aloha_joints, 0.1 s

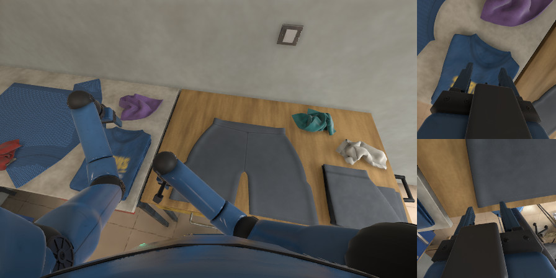R joints -53 15 94 0 -109 63, 348 133 888, 0 0 -100, -18 -98 0, 59. L joints 25 29 84 5 -96 -16, 613 437 960, 30 3 -95, 12 -99 0, 60. Torso joints 722. Base. Head 0 57. Camera 100 0 1635, 54 0 -84, 0 -100 0
[0.429, 0.498, 1.468, 0.092, -1.676, -0.281, 0.64, -0.918, 0.254, 1.645, -0.003, -1.898, 1.096, 0.62, 0.722, 0.000, 0.000, 0.000, 0.000, 0.999]

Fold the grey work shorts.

[0.426, 0.526, 1.425, 0.101, -1.655, -0.287, 0.59, -0.936, 0.257, 1.638, -0.003, -1.896, 1.124, 0.58, 0.722, 0.000, 0.000, 0.001, -0.002, 0.998]
